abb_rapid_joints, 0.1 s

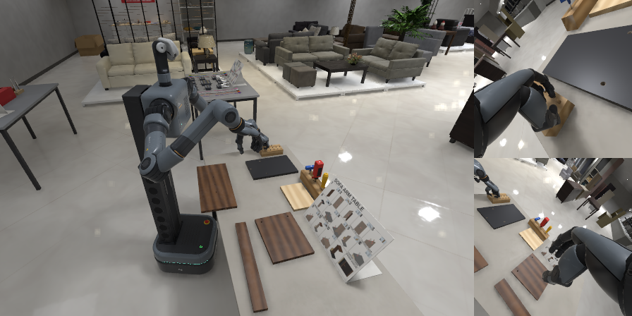R joints 12 67 19 123 87 -90 -1, 494 -339 1255, 0 1 -100, 82 58 1, 41, tips 17 18 123, 26 76 124, 6 75 124, -15 76 121. L joints 15 36 -17 61 53 -36 -18, 584 433 785, -1 0 -100, -99 17 1, 5, tips 17 -31 108, 25 -61 109, 6 -44 75, -13 -40 67. Torso joints 798. Base. Camera 528 -1222 1799, -8 83 -56, 100 8 -1
T_ROB_R: MoveAbsJ [11.6,66.7,18.6,123.1,86.6,-89.7,-1.2], vmax, fine, tool0;
T_ROB_R: g_MoveTo 41.4;
T_ROB_R: Set_thumb [16.6,17.7,123.4];
T_ROB_R: Set_index [26.2,75.8,124.3];
T_ROB_R: Set_middle [5.6,75.4,124.1];
T_ROB_R: Set_ring [-15.2,76.1,121.2];
T_ROB_L: MoveAbsJ [14.9,36.4,-16.6,61.1,52.6,-36.2,-17.6], vmax, fine, tool0;
T_ROB_L: g_MoveTo 5.4;
T_ROB_L: Set_thumb [17.3,-30.7,107.5];
T_ROB_L: Set_index [25.3,-61.4,108.8];
T_ROB_L: Set_middle [5.6,-43.8,75.0];
T_ROB_L: Set_ring [-13.1,-40.2,66.7];
Set_torso [798.5];
Set_base [0.0,0.0,0.0];

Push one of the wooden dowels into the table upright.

T_ROB_R: g_MoveTo 41.6;
T_ROB_R: Set_thumb [16.6,17.5,123.4];
T_ROB_R: Set_index [25.7,75.9,124.3];
T_ROB_R: Set_ring [-15.6,76.1,121.2];
T_ROB_L: MoveAbsJ [15.5,36.0,-16.8,60.1,52.9,-35.9,-18.1], vmax, fine, tool0;
T_ROB_L: g_MoveTo 5.6;
T_ROB_L: Set_thumb [17.2,-30.3,107.5];
T_ROB_L: Set_index [25.2,-61.2,108.9];
T_ROB_L: Set_middle [5.6,-43.5,75.2];
T_ROB_L: Set_ring [-13.1,-40.2,66.8];
Set_base [0.1,0.0,0.0];
